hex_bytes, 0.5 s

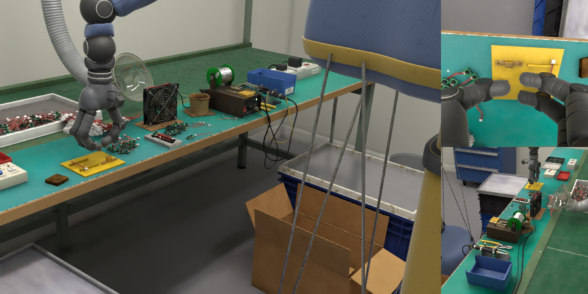R -297 530 1279, -4 100 -3, -66 -5 -75, 11, tips 0 -17 158, 15 16 160, -15 16 160. Camera 574, 2 37 93, 100 -4 0

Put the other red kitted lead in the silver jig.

7F4B248CF88D7FD7E2EE6800800800800800800800800800
